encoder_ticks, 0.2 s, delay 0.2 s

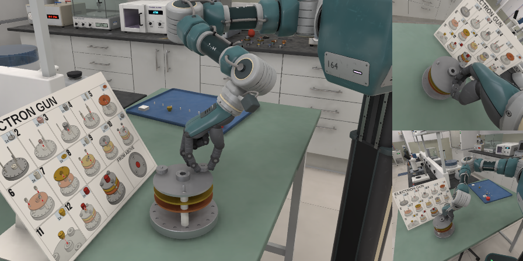R joints 90 24 -104 118 52 -97 123, 478 0 120, 0 2 -100, 90 -44 -1, 15, tips 15 30 124, 24 59 125, 8 63 127, -10 42 56, -22 41 51. Torso joints 751. Base. Camera 805 635 523, -40 -82 -41, -90 44 -1
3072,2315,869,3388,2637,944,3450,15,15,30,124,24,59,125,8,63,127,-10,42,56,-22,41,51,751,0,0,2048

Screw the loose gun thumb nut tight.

3033,2208,920,3231,2822,751,3784,1,15,45,120,22,52,123,6,49,121,-10,44,55,-21,41,51,752,0,0,2048
